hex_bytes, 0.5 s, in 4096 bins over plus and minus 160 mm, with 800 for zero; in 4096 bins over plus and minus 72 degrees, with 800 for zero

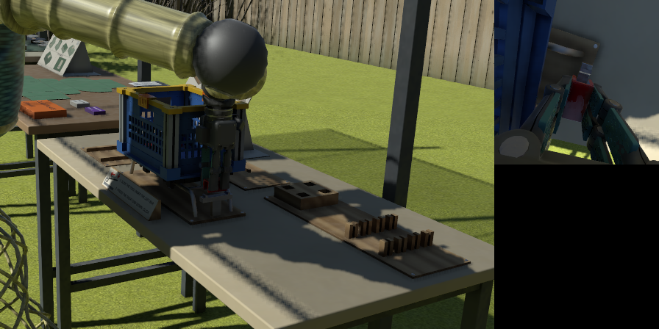R -51 468 1509, -1 100 -1, 54 0 -84, 25. Base. Camera 562, 1 27 96, 100 -5 0

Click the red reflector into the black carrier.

8048118387FE80E80FFFD800800800
